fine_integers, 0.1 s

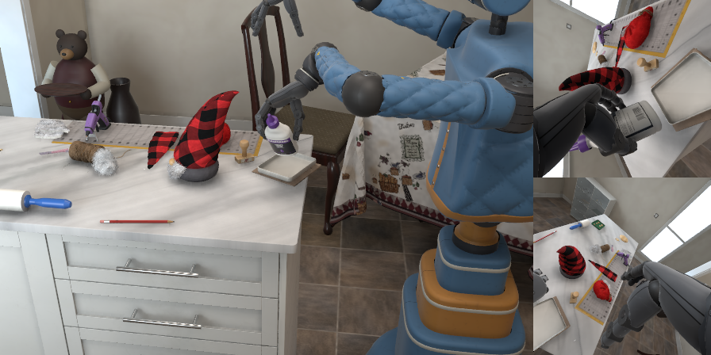R 591 -91 1271, 0 0 -100, 100 0 0, 96, tips 17 -13 122, 29 106 124, 6 107 125, -18 107 121. L 556 111 1063, 0 52 -86, -97 19 12, 59, tips 17 -9 124, 27 -84 125, 6 -85 124, -16 -85 121. Camera 414 1531 1715, 11 -87 -48, -99 -13 1
59075,-9126,127125,-22209,-22192,34,9600,1682,-1268,12194,2905,10594,12350,560,10698,12462,-1797,10677,12109,55551,11096,106349,-17100,21441,5977,5859,1686,-936,12367,2694,-8393,12470,560,-8497,12437,-1597,-8461,12073

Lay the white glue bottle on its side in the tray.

59065,-9120,127141,-22213,-22195,20,9600,1682,-1267,12195,2905,10593,12351,560,10697,12462,-1797,10676,12109,55362,9614,106310,-17580,22882,4745,4394,1896,-4008,11848,2598,-6642,12273,560,-7547,12266,-1607,-8070,12062
